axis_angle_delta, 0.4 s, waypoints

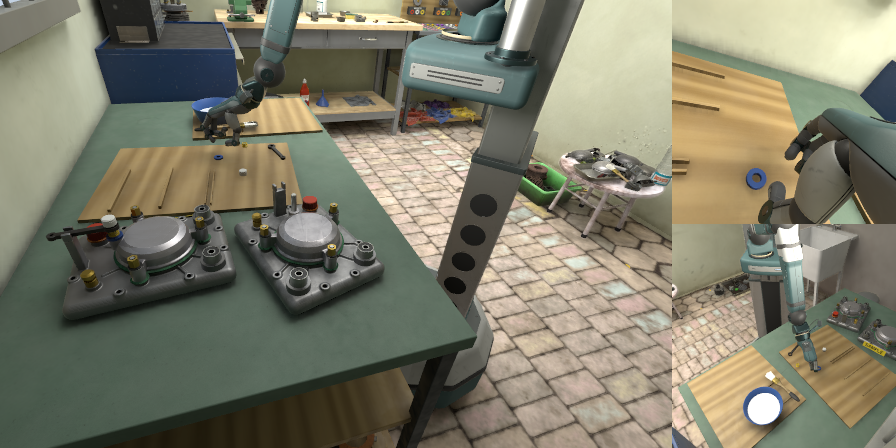R 567 314 837, -1 28 -96, 98 18 4, 18, tips 17 24 107, 17 70 108, 6 44 74. Base. Camera -133 946 1251, 38 -71 -59, -86 -50 6

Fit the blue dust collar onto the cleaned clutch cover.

position: -0.6 1.9 -2.9; rotation: 0.01 -0.05 1.00 1.8; gripper: 1.8; thumb: 0.0 0.0 0.0; index: 0.0 0.0 0.0; middle: 0.0 0.0 0.0
base: 0.0 0.0 0.0
